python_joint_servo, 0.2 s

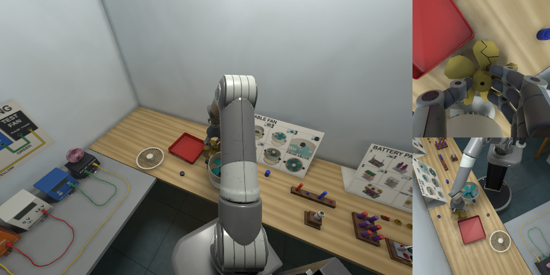R joints 27 46 5 93 -20 48 66, 604 -245 106, 0 -3 -100, -12 -99 3, 34, tips 0 -28 176, 30 24 177, 0 30 179, -30 24 177. Torso joints 830. Base. Head -27 46. Camera 12 120 891, 62 -31 -72, -45 -89 0
arm.servo_j([0.472, 0.794, 0.083, 1.619, -0.350, 0.846, 1.150])
arm.gripper.move(0.034)
arm.move_thumb(0.000, -0.028, 0.176)
arm.move_index(0.030, 0.024, 0.177)
arm.move_middle(0.000, 0.030, 0.179)
arm.move_ring(-0.030, 0.024, 0.177)
torso.move(0.830)
base.move(0.000, 0.000, 0.000)
head.move(-0.468, 0.801)

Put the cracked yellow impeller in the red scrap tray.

arm.servo_j([0.459, 0.808, 0.108, 1.594, -0.379, 0.861, 1.073])
arm.gripper.move(0.019)
arm.move_thumb(0.000, -0.021, 0.174)
arm.move_index(0.030, 0.023, 0.177)
arm.move_middle(0.000, 0.022, 0.177)
arm.move_ring(-0.030, 0.022, 0.176)
